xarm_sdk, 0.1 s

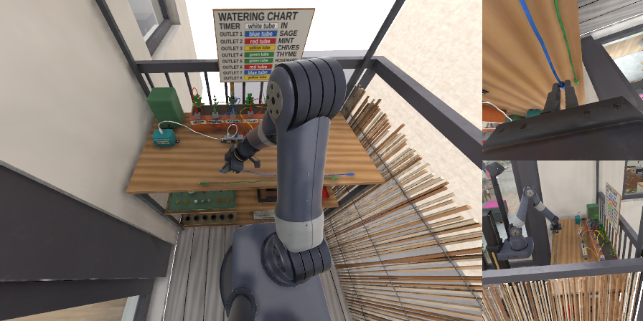R 414 207 75, 1 55 -84, -100 1 0, 12. Base. Camera 13 150 697, 58 -3 -81, -4 -100 0
arm.set_servo_cartesian([413.7, 207.0, 75.0, 179.8, 33.2, -91.0])
arm.set_gripper_position(90)
base.move(0.0, 0.0, 0.0)

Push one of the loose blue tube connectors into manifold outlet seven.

arm.set_servo_cartesian([425.8, 191.4, 86.1, 179.5, 30.2, -87.1])
arm.set_gripper_position(4)
